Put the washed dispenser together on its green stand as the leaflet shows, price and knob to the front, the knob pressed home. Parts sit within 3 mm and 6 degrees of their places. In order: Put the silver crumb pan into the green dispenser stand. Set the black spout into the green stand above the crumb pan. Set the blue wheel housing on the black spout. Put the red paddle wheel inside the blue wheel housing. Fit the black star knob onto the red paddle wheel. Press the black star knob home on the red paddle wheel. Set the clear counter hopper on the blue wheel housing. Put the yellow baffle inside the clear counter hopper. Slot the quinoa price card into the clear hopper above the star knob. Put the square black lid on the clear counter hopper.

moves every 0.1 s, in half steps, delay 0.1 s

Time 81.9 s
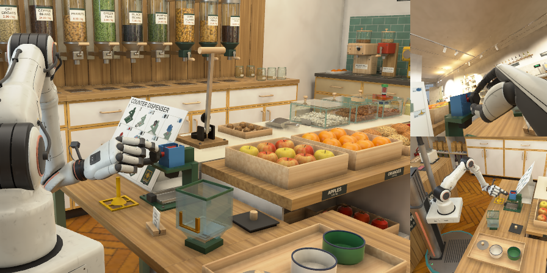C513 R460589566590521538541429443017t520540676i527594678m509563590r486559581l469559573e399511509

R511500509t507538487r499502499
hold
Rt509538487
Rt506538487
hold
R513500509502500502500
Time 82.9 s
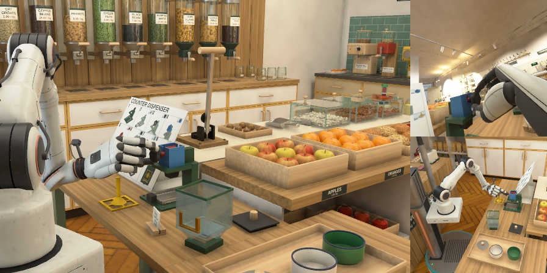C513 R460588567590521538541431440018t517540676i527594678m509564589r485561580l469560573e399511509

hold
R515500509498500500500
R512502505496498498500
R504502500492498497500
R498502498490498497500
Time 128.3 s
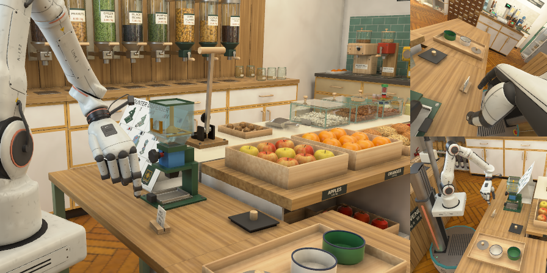C513 R450601533517598510548501412051t521516677i522616678m509562605r486557594l469556585e405468479

B520563500
B521564499
B521565499
B520564500
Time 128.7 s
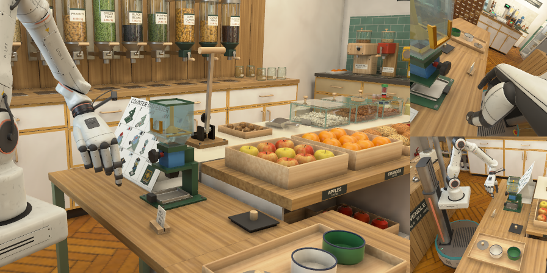C513 R430601559517598510548500412051t521516677i522616678m509562605r486557594l469556585e388468502

B520562500
B519557499
B517552499
B514546500
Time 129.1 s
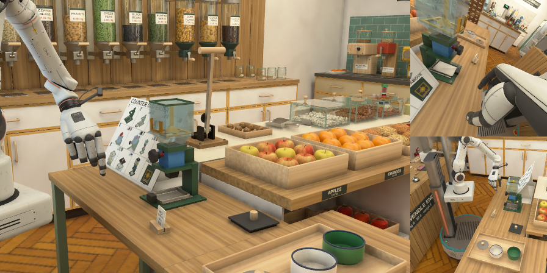C513 R414601581517598510548500412051t521516677i522616678m509562605r486557594l469556585e372468525

B512538500
B510530500
B507522500
B504513500
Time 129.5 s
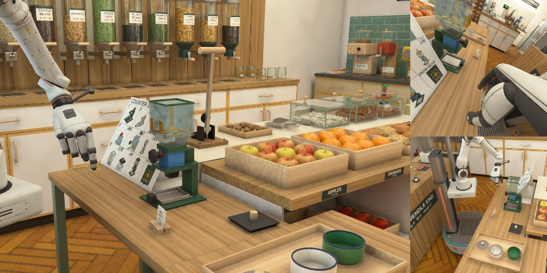C513 R405601594517598509548500412051t521516677i522616678m509562605r486557594l469556585e361468540

hold
hold
hold
hold
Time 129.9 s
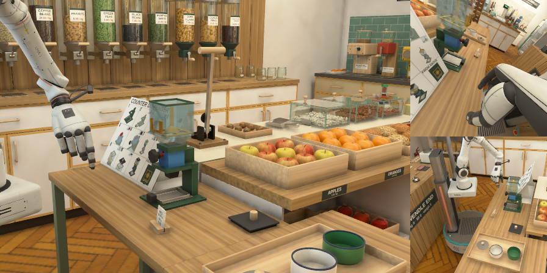C513 R403601596517598510548500412051t521516677i522616678m509562605r486557594l469556585e359468543

hold
hold
R504490494500506502500
R509478491498514504500
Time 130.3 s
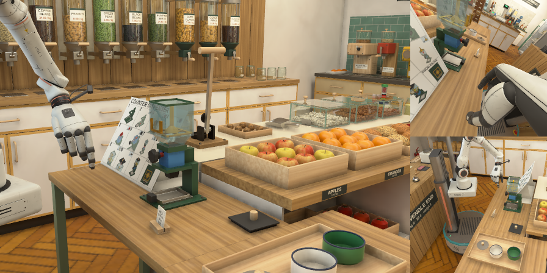C513 R403601596517598510547500412051t521516677i522616678m509562605r486557594l469556585e359468543

R515464485498526506500
R522456478497538510500
R533450468497548512500
R539450461497552514500
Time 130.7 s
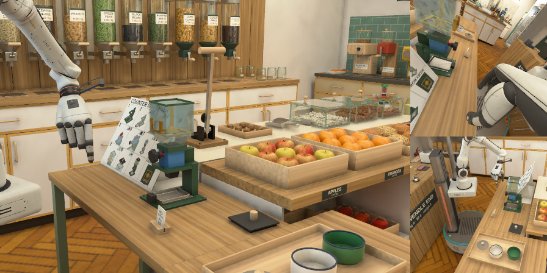C513 R406594593514599505530501405051t521516677i522616678m509562605r486557594l469556585e361468541

R544458455499556516500
R548464450501556516500
R548472446505556514500
R548478446507556515500
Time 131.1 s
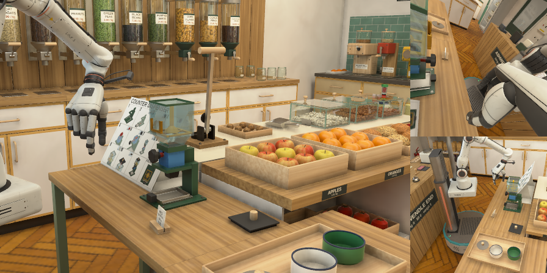C513 R414584584503600501489502401051t521516677i522616678m509562605r486557594l469556585e367468539

R551482442509556515500
R551486442511554513500
R549490442513552513500
R549494440515552513500
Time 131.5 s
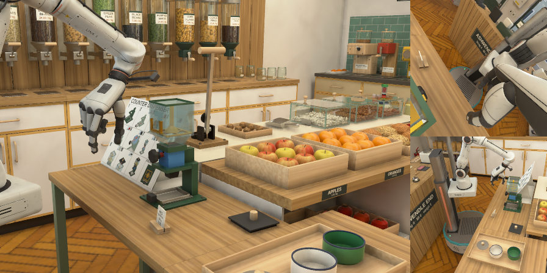C513 R426580571493599511445506417051t521516677i522616678m509562605r486557594l469556585e375468533

R549498438517554511500
R549500438517554509500
R547502439519552510500
R545506439521550508500
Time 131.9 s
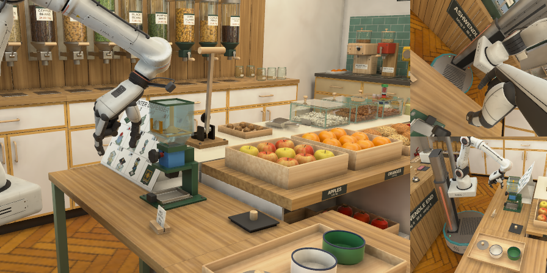C513 R436580559492596527415508447051t521516677i522616678m509562605r486557594l469556585e381468527

R543508439522552506500
R541510439522552504500
R539514441524552504500
R539516443524552502500
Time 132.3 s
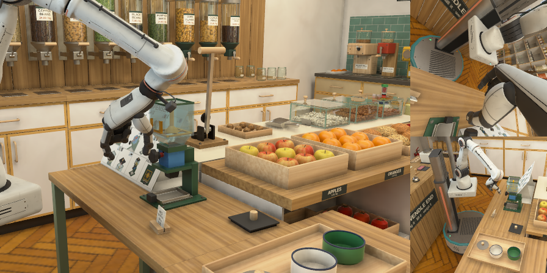C513 R445581549500590543402509481051t521516677i522616678m509562605r486557594l469556585e387470518

R536518445522552500500
R534522446522552498500
R532526448522552496500
R530528452521552494500
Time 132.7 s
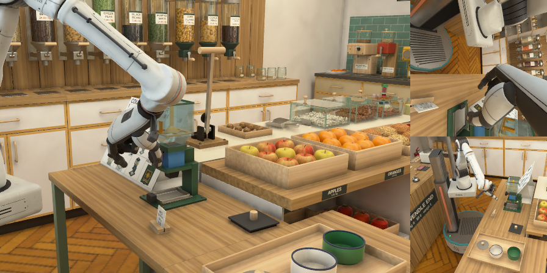C513 R456586536521580556404506527051t521516677i522616678m509562605r486557594l469556585e391471509

R525534456519554493500
R523538460517554493500
R521544466517554491500
R514546471515554489500
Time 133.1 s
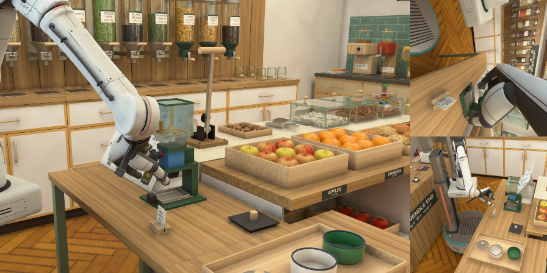C513 R464593526547571553423503564051t521516677i522616678m509562605r486557594l469556585e391472500

R510546479511550489500
R505544486507542490500
R500534494505530492500
R496524498502520494500
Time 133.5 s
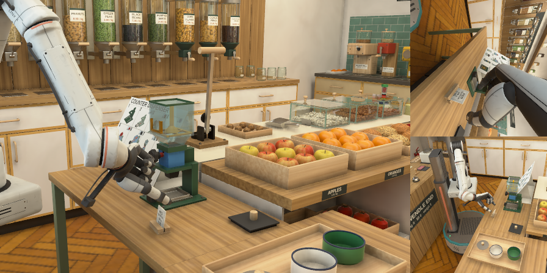C513 R468603521567563539450500586051t521516677i522616678m509562605r486557594l469556585e391473495

hold
hold
hold
R500500502
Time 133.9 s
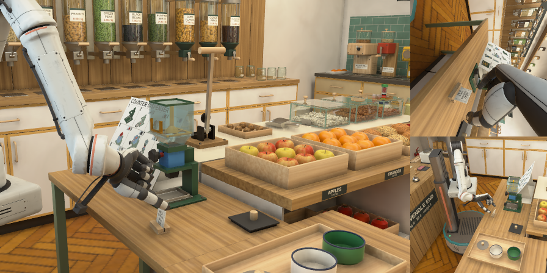C513 R468605521571561535455500589051t521516677i522616678m509562605r486557594l469556585e391474494

R500502502t500504500i500497500
R498504504t500506500i500495500
R498508506
R497514510500500502500t500504500i500495500
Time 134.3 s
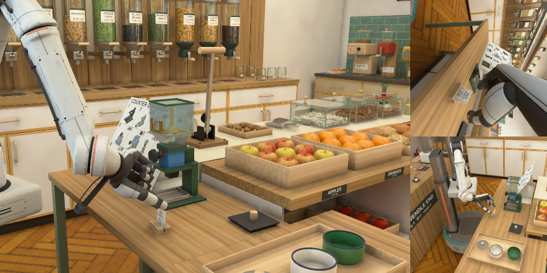C513 R468605521570562535455500589045t521521677i522612678m509562605r486557594l469556585e392474494

R499522512500498504500t500504500i500495500
R501526512i500495500
R501528510500500502500t500504500i500495500
R499524508t500504500i500494500
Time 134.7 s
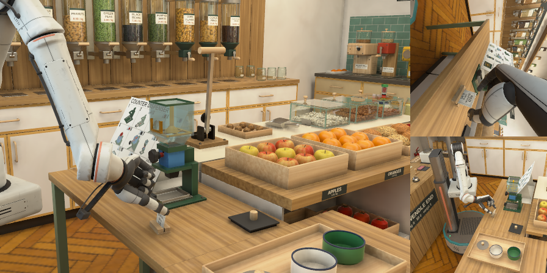C513 R468611523569563536454499589038t522525677i522606678m509562605r486557594l469556585e395476493

R500518506t500505500i500494500
R500514502t500505500i500494500
R500508500t500505500i500494500
Rt500504500i500494500
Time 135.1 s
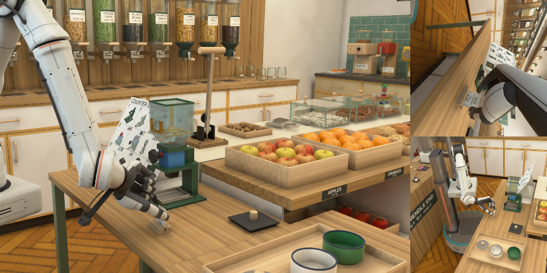C513 R468615524569563536454499589028t521531677i522599678m509562605r486557594l469556585e399478492

Rt500504500i499494500
Rt500504500i500494500
Rt500505500i500493500
Rt500505500i501493500
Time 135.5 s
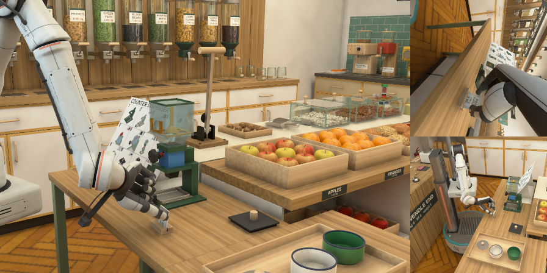C513 R468615524569563536454499589020t522535677i522592679m509562605r486557594l469556585e399479492

Rt500505500i501493500
Rt500505500i501493500
Rt500502499i500496498
Rt500506498i500493497m500500498r500500498l501500498
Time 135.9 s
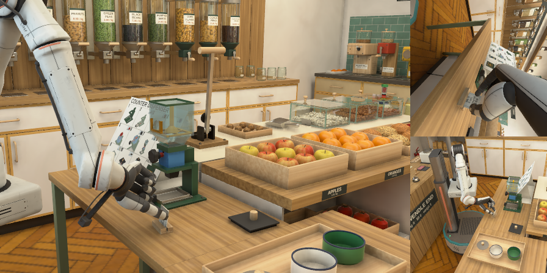C513 R468615524569563536454499589014t522539677i523586680m509562605r486557594l469556585e399479492

Rt500511497i501490496m500499495r500500496l501501496
Rt501512497i502489497r500500496
Rm500500495r500500496l501501496
Rm500500495r500500496l501501497
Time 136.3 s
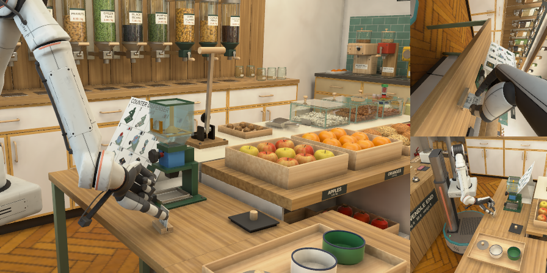C513 R468615524569563536454499589015t521538677i522586678m509561601r486557590l470557581e399479492

Rm500500496r500500496l501501497
R498500504m500500496r500501496l500501497
Rm500500496r500501496l500500497
R498500504m500500496r499501496l500501497
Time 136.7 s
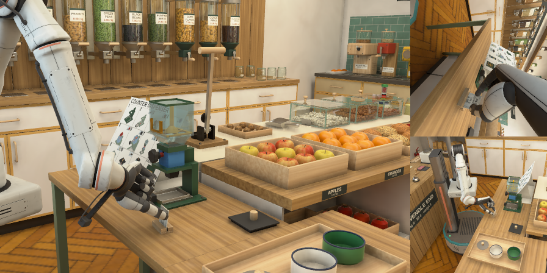C513 R468615524569563536454499589015t521538677i523586679m509562596r486557585l470558577e399479492

R498500502m500500496r499501496l500501497
hold
Rm500502498r500502498l500501498
R500498502
R500494502
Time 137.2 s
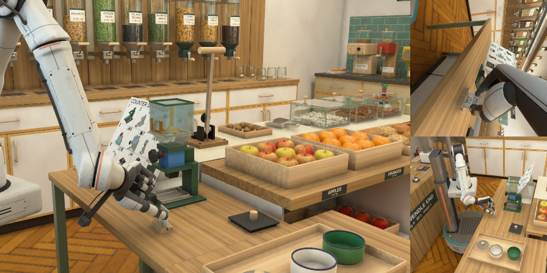C513 R468615524569563536454499589015t521538677i523586679m510562590r486559580l469559573e399478492

R500484502m500501499r499502499
R502472504
R501456508
R501438514500498500500
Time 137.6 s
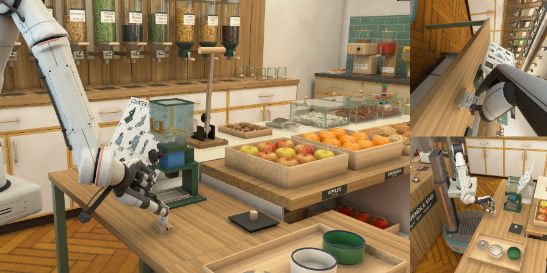C513 R468612525569563536454499589016t521538677i523586679m510564589r485561579l469560572e397477494

R496422522502498498500
R492406531504496496500
R485398537506494496500
R479396542508494495500
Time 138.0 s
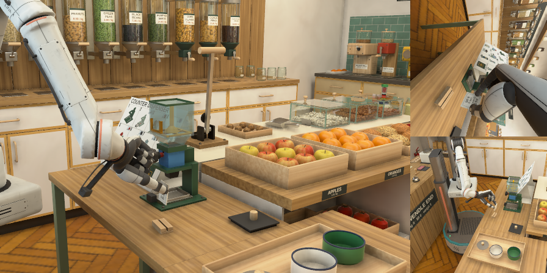C513 R468595529569562537453499588016t521538677i523586679m510564589r485561579l469560572e384469501

R474398546511494493500
R472400550513492493500
R472402554515490491500
R469406558517490491500
